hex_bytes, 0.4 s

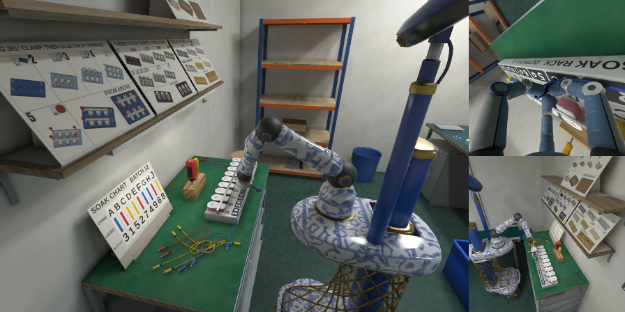R 53 769 1204, 2 70 71, -89 33 -30, 9, tips 0 -13 132, 11 6 132, -10 6 132. Base. Camera 837, 0 43 90, 100 0 0

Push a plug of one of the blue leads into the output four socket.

7FF7FF7F8800800800DA78007F580D80D80E8077EE800812800800800
